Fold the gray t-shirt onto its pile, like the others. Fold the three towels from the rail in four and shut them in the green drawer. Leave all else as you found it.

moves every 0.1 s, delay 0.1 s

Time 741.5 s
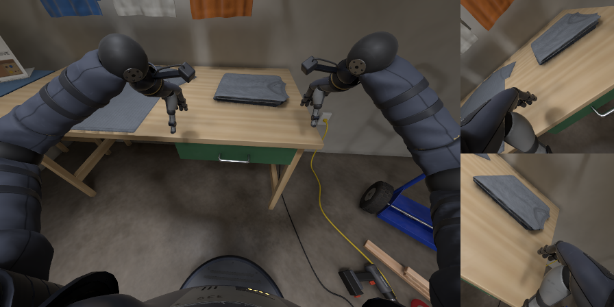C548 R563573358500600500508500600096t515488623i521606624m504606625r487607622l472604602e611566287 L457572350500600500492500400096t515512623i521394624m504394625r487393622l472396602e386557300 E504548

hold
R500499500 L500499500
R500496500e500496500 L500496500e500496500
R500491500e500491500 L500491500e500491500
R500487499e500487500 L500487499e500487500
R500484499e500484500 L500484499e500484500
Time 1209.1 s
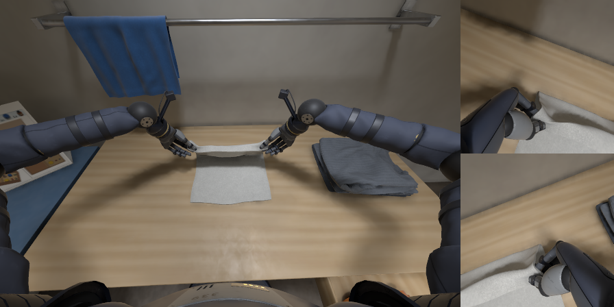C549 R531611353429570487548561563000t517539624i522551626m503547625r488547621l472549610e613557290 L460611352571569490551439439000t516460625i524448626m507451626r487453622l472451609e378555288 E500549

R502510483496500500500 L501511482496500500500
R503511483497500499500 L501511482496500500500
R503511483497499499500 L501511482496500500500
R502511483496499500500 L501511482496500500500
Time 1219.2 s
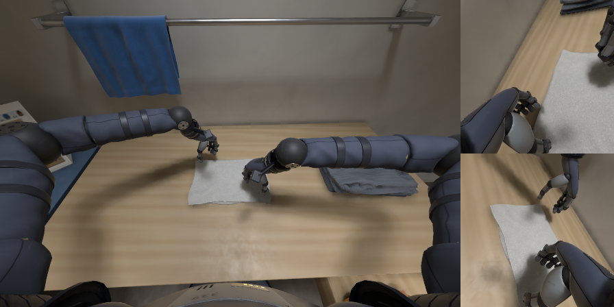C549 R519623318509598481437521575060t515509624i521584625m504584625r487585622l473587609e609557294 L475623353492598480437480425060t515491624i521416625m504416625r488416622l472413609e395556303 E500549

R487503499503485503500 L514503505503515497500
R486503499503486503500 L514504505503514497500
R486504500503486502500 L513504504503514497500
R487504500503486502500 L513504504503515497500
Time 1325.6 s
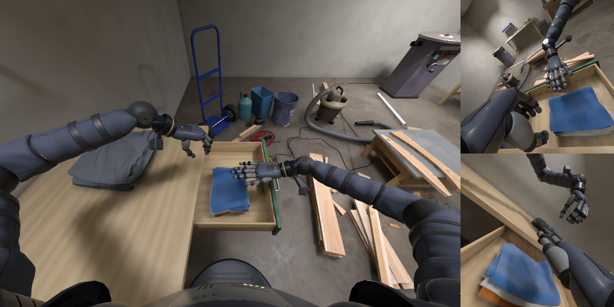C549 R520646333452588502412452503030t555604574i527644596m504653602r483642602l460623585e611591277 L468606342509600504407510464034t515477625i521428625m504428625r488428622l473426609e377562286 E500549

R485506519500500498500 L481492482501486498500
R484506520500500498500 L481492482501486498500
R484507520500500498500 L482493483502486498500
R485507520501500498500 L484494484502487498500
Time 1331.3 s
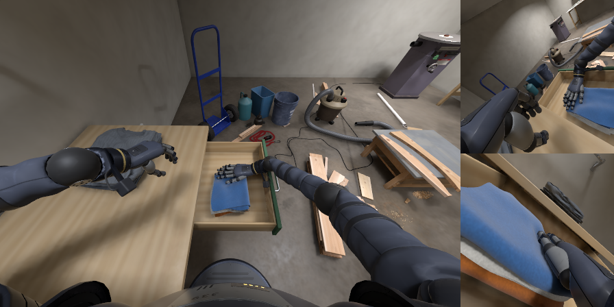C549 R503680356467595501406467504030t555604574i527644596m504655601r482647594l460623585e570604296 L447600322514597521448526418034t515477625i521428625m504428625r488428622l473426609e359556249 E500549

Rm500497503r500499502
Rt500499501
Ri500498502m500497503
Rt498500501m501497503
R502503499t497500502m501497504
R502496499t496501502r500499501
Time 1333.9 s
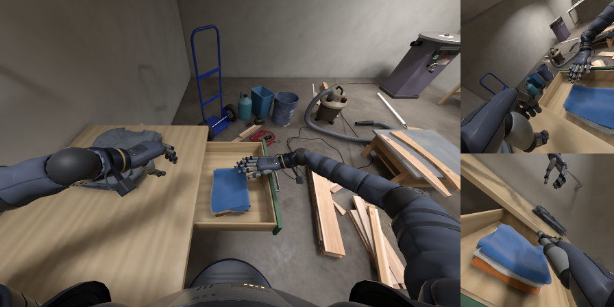C549 R527653345460591502409459504028t555604575i527641600m504653602r482645598l460623585e605591284 L447600322514597521448526418034t515477625i521428625m504428625r488428622l473426609e359556249 E500549

R525498491
R523499491500499501500
R520499493500500501500
R512500495
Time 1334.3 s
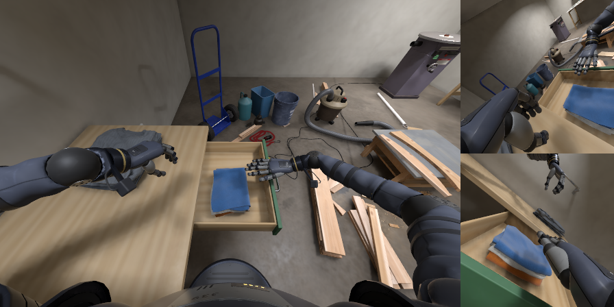C549 R538652341458591502409458503028t555604575i527641600m504653602r482645598l460623585e612590278 L447600322514597521448525418034t515477625i521428625m504428625r488428622l473426609e359556249 E500549

hold
R500500500
hold
R502500500
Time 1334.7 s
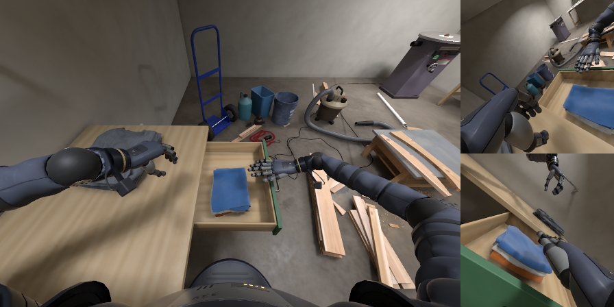C549 R540652340457590502410457504028t555604575i527641600m504653602r482645598l460623585e613590276 L447600322514597521448525418034t515477625i521428625m504428625r488428622l473426609e359556249 E500549

R509500499
R517500498500500501500
R522500498
R524501498e506495495
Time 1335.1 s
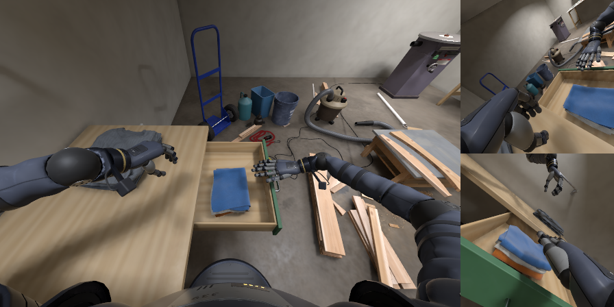C549 R545652340457590502410457504028t555604575i527641600m504653602r482645598l460623585e614589275 L447600322514597521448526418034t515477625i521428625m504428625r488428622l473426609e359556249 E500549

R525501497500500501500e507494495
R526501497
R526501497
R526501498500500501500
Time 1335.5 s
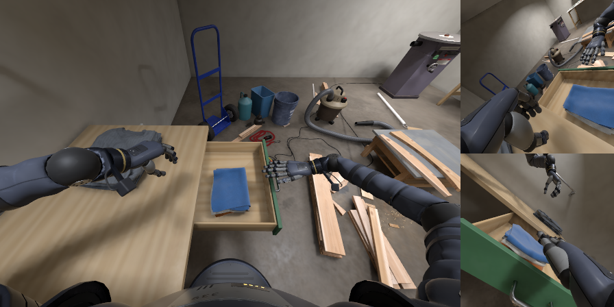C549 R556652339456590502410456504028t555604575i527641600m504653602r482645598l460623585e617587272 L447600322514597521448525418034t515477625i521428625m504428625r488428622l473426609e359556249 E500549

R525502497
R524502497
R522502498499499501500
R520503498
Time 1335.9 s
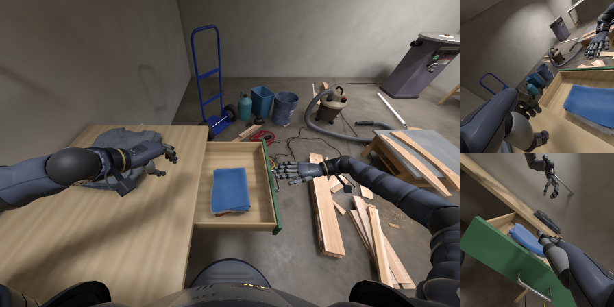C549 R567653337455589502411455503028t555604575i527641600m504653602r482645598l460623585e619587270 L447600322514597521448526418034t515477625i521428625m504428625r488428622l473426609e359556249 E500549

R517504498500500501500
R515504498
R513508497500500501500
R511514497
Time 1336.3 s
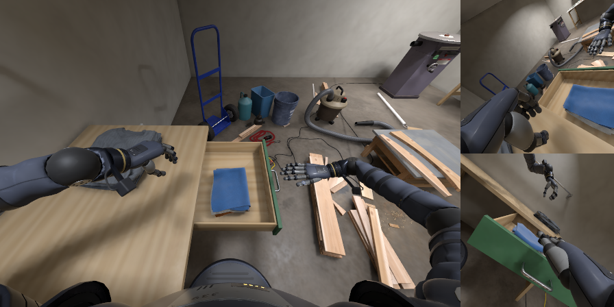C549 R574654337453588502412453503028t555604575i527641600m504653602r482645598l460623585e618588270 L447600322514597521448526418034t515477625i521428625m504428625r488428622l473426609e359556249 E500549

R510521498500500501500
R509526498500500502500e483520506
R507528498e479522508
R504528498500500501500e479519511
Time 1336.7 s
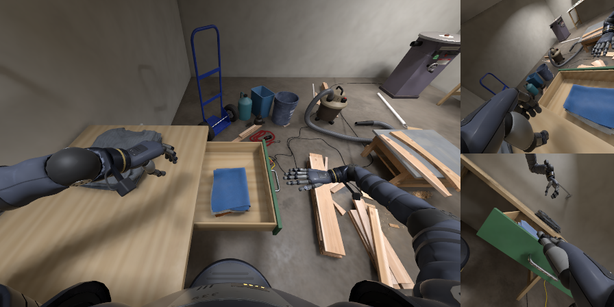C549 R578664335450587502413450503028t555604575i527641600m504653602r482645598l460623585e614594272 L447600322514597521448526418034t515477625i521428625m504428625r488428622l473426609e359556249 E500549

R500523500e481513512
R496518500
R492515500
R489514500
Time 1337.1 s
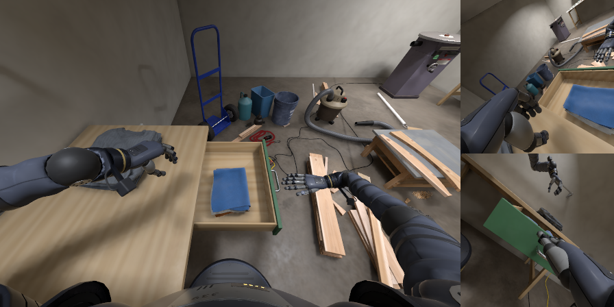C549 R578674335450586502414450503028t555604575i527641600m504653602r482645598l460623585e605600276 L447600322514597521448526418034t515477625i521428625m504428625r488428622l473426609e359556249 E500549

R487512501
R487510501
R491506500
hold
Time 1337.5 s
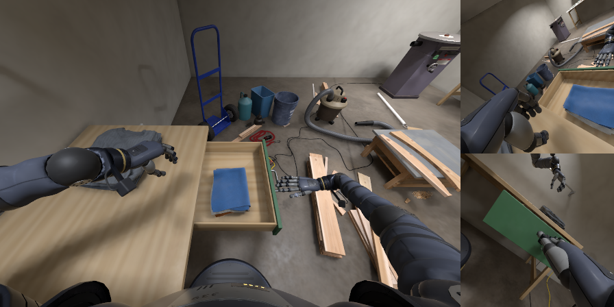C549 R572679335450587502413450503028t555604575i527641600m504653602r482645598l460623585e601603278 L447600322514597521448525418034t515477625i521428625m504428625r488428622l473426609e359556249 E500549

hold
hold
hold
R497500501
R494500501
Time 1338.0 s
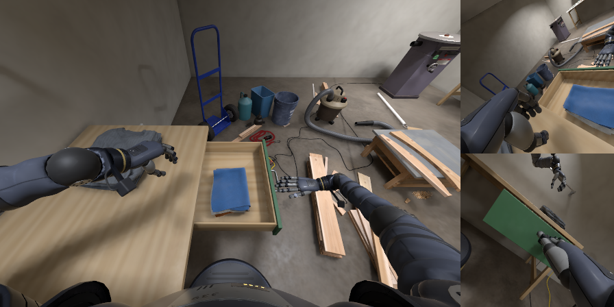C549 R572679335450587502413450503028t555604575i527641600m504653602r482645598l460623585e601603278 L447600322514597521448525418034t515477625i521428625m504428625r488428622l473426609e359556249 E500549

R492500500
R492499499
R491499500
R490500500m501501500
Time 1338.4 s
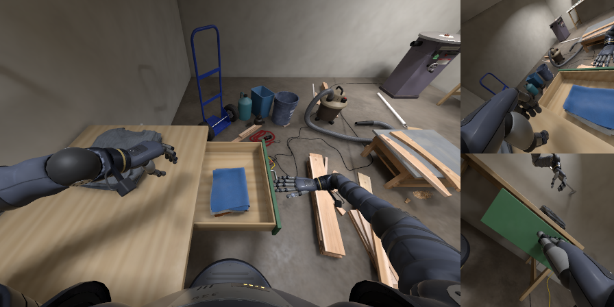C549 R569679335450587502413450503028t555604575i527641600m504652603r482645598l460623585e601604277 L447600322514597521448525418034t515477625i521428625m504428625r488428622l473426609e359556249 E500549

R489500500m501501499
R488500500m501501500
R488500500m501501499
R488500500m501502498
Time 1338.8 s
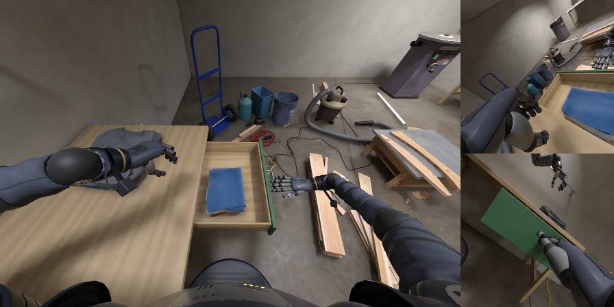C549 R564679336450587502414450503028t555604575i527641600m504652603r482645598l460623585e602604275 L447600322514597521448525418034t515477625i521428625m504428625r488428622l473426609e359556249 E500549

R487499501m501498502
R487500501m501502496
R487500500
R487500500m500504494
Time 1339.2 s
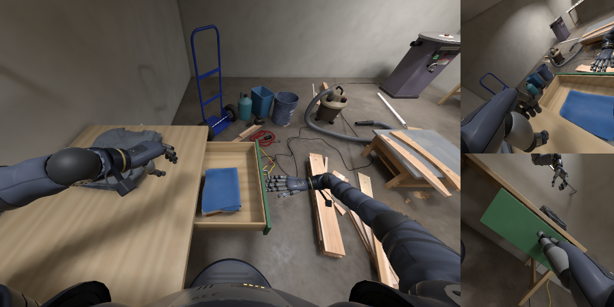C549 R559679336450586502414450503027t555604575i527641600m505651606r482645598l460623585e602605275 L447600322514597521448525418034t515477625i521428625m504428625r488428622l473426609e359556249 E500549

R487500500m500504494e501499500
R487500500m500504493e501499501
R488500501m500504493
R488500501m500504492
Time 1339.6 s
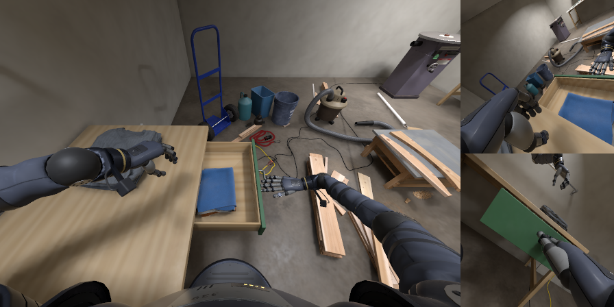C549 R554679336450586502414450503027t555604575i527641600m505651605r482645598l460623585e602605274 L447600322514597521448525418034t515477625i521428625m504428625r488428622l473426609e359556249 E500549

R488499500
R489499500m499503493
R490500501m500502495
R490500501m500503495
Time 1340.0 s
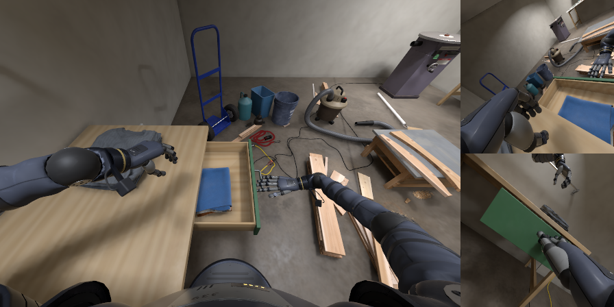C549 R549679336450587502413450503028t555604575i527641600m505653600r482645598l460623585e601606274 L447600322514597521448525418034t515477625i521428625m504428625r488428622l473426609e359556249 E500549

R490499500m499502497
R490499500
R492500500m499502499
R493500500
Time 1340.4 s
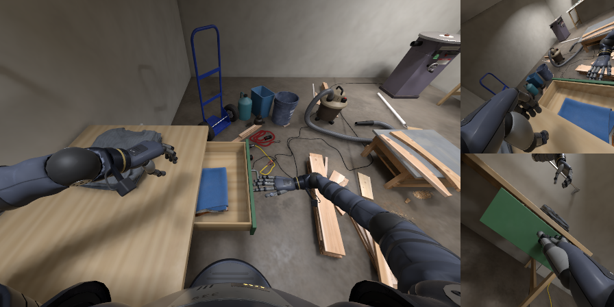C549 R545678336450587502414450503028t555604575i527641600m505653598r482645598l460623585e600606274 L447600322514597521448525418034t515477625i521428625m504428625r488428622l473426609e359556249 E500549

Rm499502500
hold
R499500500m499501500
Rm499501500
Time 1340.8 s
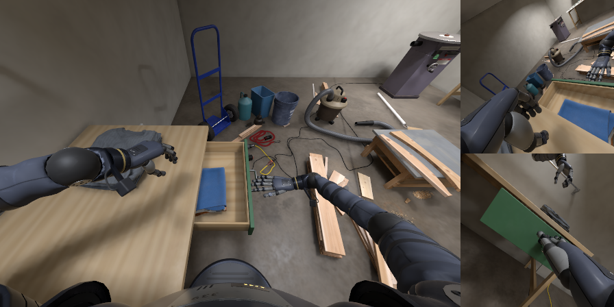C549 R543679336450586502414450503029t555604575i527641600m505654600r482645598l460623585e600607274 L447600322514597521448525418034t515477625i521428625m504428625r488428622l473426609e359556249 E500549

hold
R496500501m499500500
R491500501m499500501
R489500501
R488500500
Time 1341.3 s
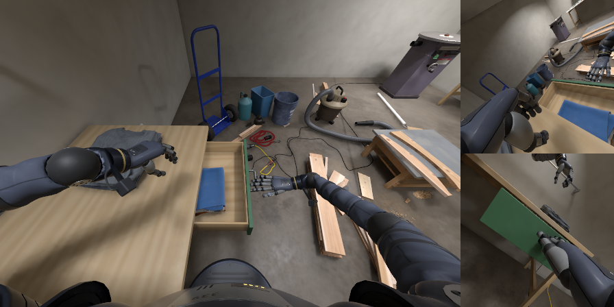C549 R542678337450586502414450503029t555604575i527641600m505654601r482645598l460623585e599607275 L447600322514597521448525418034t515477625i521428625m504428625r488428622l473426609e359556249 E500549

R488500500m498501499
R487501501e498499503
R486501501
R485500501m498500500
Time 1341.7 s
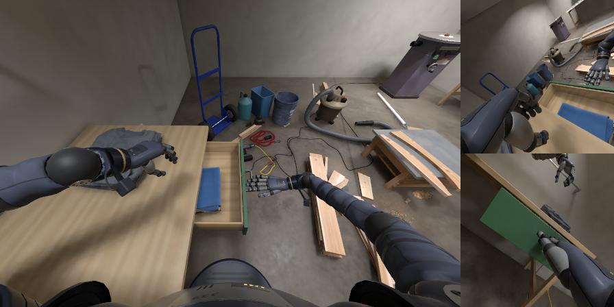C549 R537679337450586502414450503029t555604575i527641600m505655601r482645598l460623585e598608275 L447600322514597521448525418034t515477625i521428625m504428625r488428622l473426609e359556249 E500549

R485500501
R485500501
R484500501
R483500501
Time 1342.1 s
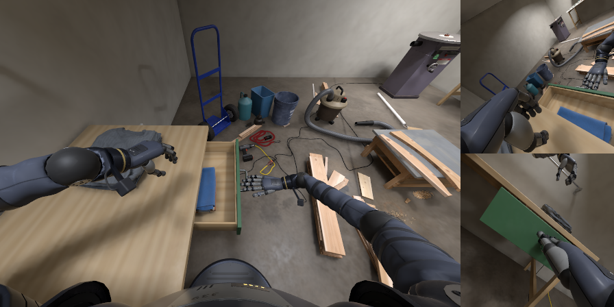C549 R530679337450586502414450503029t555604575i527641600m504655601r482645598l460623585e596608276 L447599322514597521448525418034t515477625i521428625m504428625r488428622l473426609e359556249 E500549

R483501501
R483501501m498500499
R483500501
R482500501m498499500
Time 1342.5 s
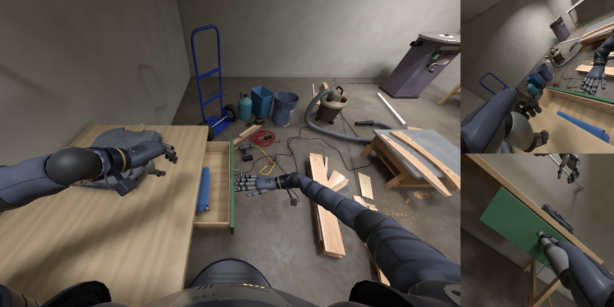C549 R523679337450586502414450503029t555604575i527641600m504655601r482645598l460623585e593610277 L447599322514597521448525418034t515477625i521428625m504428625r488428622l473426609e359556249 E500549

R482501501500501499500m499500498e494500504
R482501501m499501497e494500505
R482501500m500501496e492501504
R482501500m500503495e491502504
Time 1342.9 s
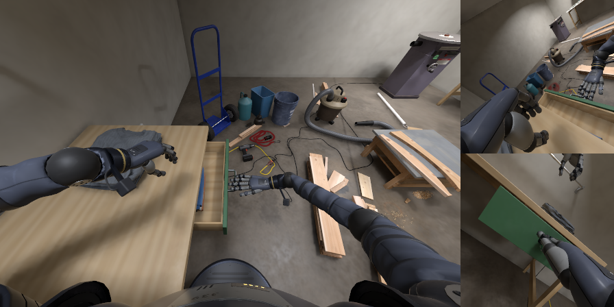C549 R516679338450586502414450504028t555604575i527641600m504652604r482645598l460623585e590611279 L447600322514597521448526418034t515477625i521428625m504428625r488428622l473426609e359556249 E500549

R482501501m500503494e492502504
R482501501m500501496e492502505
R483500500m499501496
R483500501
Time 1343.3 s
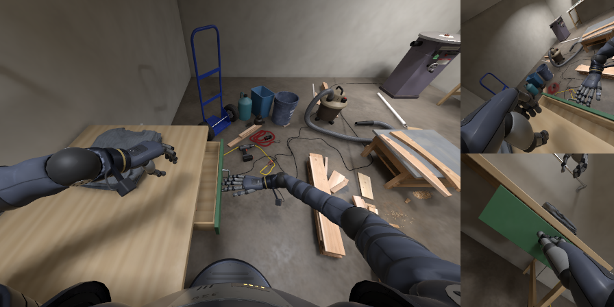C549 R508679338450586502414450504029t555604575i527641600m504654600r482645598l460623585e587612280 L447600322514597521448525418034t515477625i521428625m504428625r488428622l473426609e359556249 E500549

R483500501
R484500501m500502499
R485500501m500502500
R486500501
